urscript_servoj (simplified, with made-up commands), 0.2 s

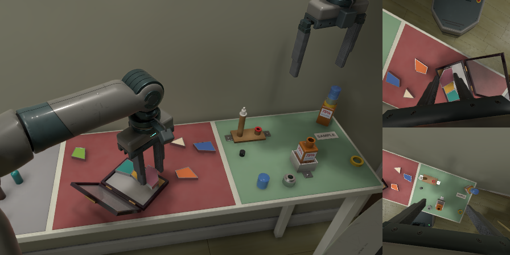R joints 124 55 -104 85 -72 106 -146, 598 -433 1050, 0 0 -100, -6 -100 0, 128. L joints 98 18 -96 93 97 -86 -83, 606 22 837, -1 0 -100, -38 93 0, 46. Torso joints 549. Camera 85 150 1489, 67 -31 -68, -40 -92 2
right: servoj([2.1602, 0.9544, -1.8066, 1.4893, -1.2533, 1.8429, -2.5413])
right: rq_move(0)
left: servoj([1.7030, 0.3093, -1.6702, 1.6298, 1.6953, -1.5058, -1.4420])
left: rq_move(163)
set_torso([0.549])

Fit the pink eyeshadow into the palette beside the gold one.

left: servoj([1.6900, 0.3112, -1.6761, 1.6280, 1.6830, -1.4978, -1.4542])
left: rq_move(171)
